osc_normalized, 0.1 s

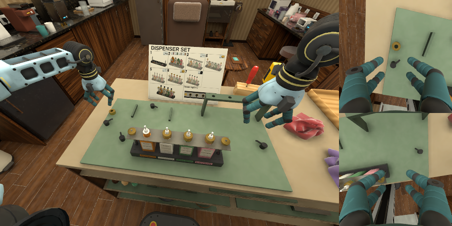R 416 -220 246, 9 -1 -100, -17 -99 -1, 43, tips 18 -30 131, 19 30 131, -19 30 131, -19 -30 131. L 535 375 133, 3 3 -100, 19 -98 -2, 49, tips 19 32 131, 19 -33 131, -19 -32 131, -19 32 131. Base. Camera 132 10 546, 66 9 -74, 13 -99 0

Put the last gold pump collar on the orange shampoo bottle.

[0.030, -0.153, 0.012, 0.001, 0.028, 0.000, 0.23, 0.000, 0.000, 0.000, 0.000, 0.000, 0.000, 0.000, 0.000, 0.000, 0.000, 0.000, 0.000, 0.056, 0.018, -0.077, -0.009, -0.011, 0.140, 0.13, 0.000, 0.000, 0.000, 0.000, 0.000, 0.000, 0.000, 0.000, 0.000, 0.000, 0.000, 0.000, 0.000, 0.000, 0.000]
